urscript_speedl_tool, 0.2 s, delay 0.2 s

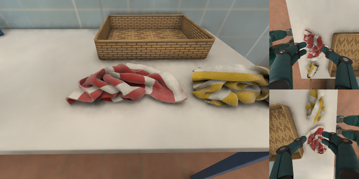R 151 -24 250, 1 100 1, -8 1 -100, 41, tips 0 -30 146, 12 29 147, -12 29 147. L -138 -27 253, -1 100 0, 5 0 100, 41, tips 0 29 145, 12 -28 147, -12 -29 147. Base. Head 0 45. Camera 241, 0 71 71, 100 0 0

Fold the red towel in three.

speedl(in_tool([-0.013, 0.025, 0.025, -0.01, -0.01, 0.63]), a=5) # right
rq_move(175) # right
set_thumb([0.000, 0.000, 0.000]) # right
set_index([0.000, -0.005, 0.000]) # right
set_middle([0.000, -0.005, 0.000]) # right
speedl(in_tool([-0.054, 0.042, 0.024, 0.00, 0.00, 0.31]), a=5) # left
rq_move(178) # left
set_thumb([0.000, -0.010, -0.002]) # left
set_index([0.000, 0.010, -0.002]) # left
set_middle([0.000, 0.008, -0.003]) # left
set_base([0.000, 0.000, 0.00])
set_head([0.00, 0.00])
